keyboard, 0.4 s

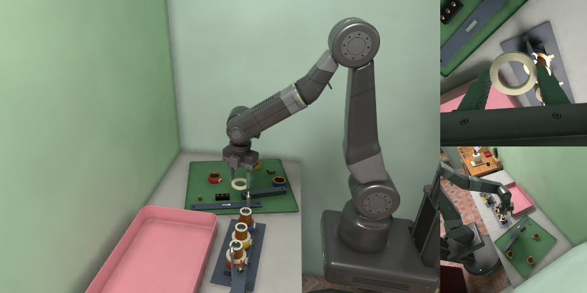R 52 610 879, 0 100 1, 82 0 -57, 57. Base. Camera 795, -1 48 88, 100 3 0

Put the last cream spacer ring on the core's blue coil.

> d13 f38 s53 x10
